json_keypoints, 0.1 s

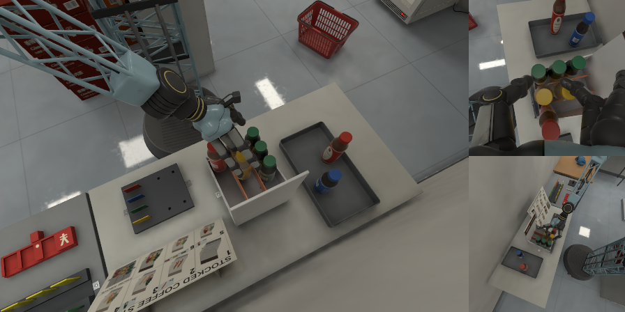R 586 261 267, 6 59 -80, 100 -7 2, 52, tips 0 -39 176, 30 124 157, 0 37 178, -30 125 157. Base. Camera 913 183 902, -38 5 -93, 24 97 -4
{"arm": {"points": [578.8, 189.4, 363.2, 550.2, 263.2, 266.1, 621.8, 258.2, 267.8], "thumb": [0.0, -38.6, 176.1], "index": [30.3, 124.3, 157.0], "middle": [0.0, 36.6, 178.3], "ring": [-30.3, 124.7, 157.0]}, "base": [0.0, 0.0, 0.000]}

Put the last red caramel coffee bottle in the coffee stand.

{"arm": {"points": [570.5, 247.8, 362.6, 549.3, 322.4, 264.1, 620.7, 311.0, 266.7], "thumb": [0.0, -39.1, 176.1], "index": [30.3, 123.7, 157.8], "middle": [0.0, 36.9, 178.2], "ring": [-30.3, 124.8, 157.2]}}
